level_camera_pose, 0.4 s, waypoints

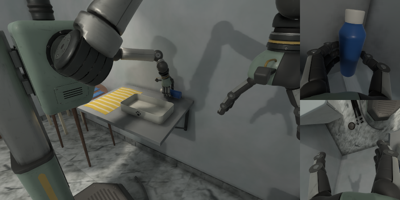R 242 194 278, 0 100 0, -67 0 74, 126, tips 0 -75 145, 23 74 147, 0 74 147, -23 74 147. L 150 476 1046, 31 92 25, 51 -38 77, 49, tips 0 34 144, 23 -33 146, 0 -33 146, -23 -33 146. Base. Camera 1338, -1 46 89, 100 2 0
R561548320500600500433500574126t500500500i500500500m500500500r500500500 L538619512531592525551462577049t500500500i500500500m500500500r500500500 B500500500

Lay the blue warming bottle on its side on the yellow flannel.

R560548319 L533598504531592524551462578035t500475492i500514497m500514497r500515497
